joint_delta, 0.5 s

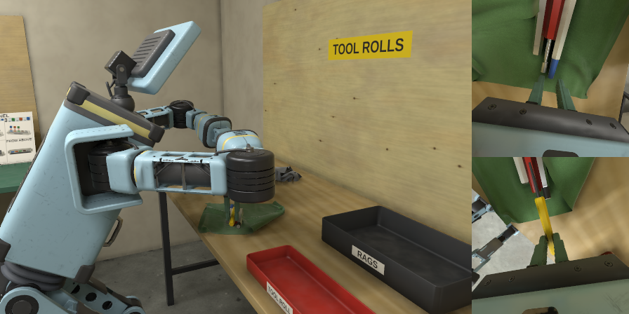R joints 124 49 -92 130 91 -88 18, 393 -184 73, 1 1 -100, 89 -46 0, 14. L joints 129 19 -106 99 96 -76 -40, 486 47 35, 0 0 -100, -88 47 0, 24. Torso joints 347. Base. Camera 11 -1136 501, 37 90 -24, 92 -39 -2

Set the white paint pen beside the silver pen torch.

R500500500500500500500496 L491499495498490506502496 B500500500
